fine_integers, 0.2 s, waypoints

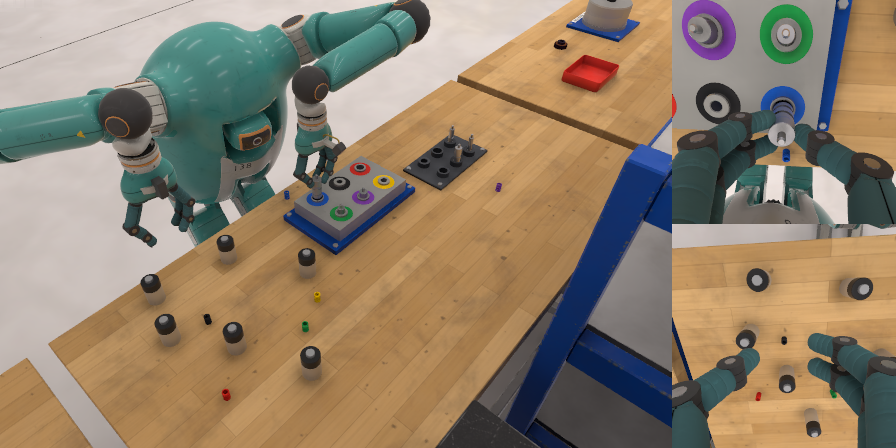R 379 -367 1070, -1 0 -100, -3 100 0, 40, tips 0 -29 146, 12 28 146, -12 28 146. L 375 -6 971, -2 1 -100, 3 -100 -1, 12, tips 0 15 145, 12 -15 147, -12 -12 146. Base. Camera 1052 -603 1700, -52 50 -70, 71 71 -2
37931,-36668,106951,483,-31340,40,3959,0,-2915,14564,1151,2754,14641,-1152,2754,14641,37473,-597,97102,-31269,-476,300,1184,0,1543,14519,1151,-1486,14655,-1152,-1216,14581,0,0,0

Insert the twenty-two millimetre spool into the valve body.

37912,-36673,106964,483,-31343,39,3957,0,-2829,14564,1151,2766,14635,-1151,2766,14635,37474,-597,96602,-31266,-471,279,68,0,373,14075,1151,-445,14271,-1152,-422,14282,-41,53,7
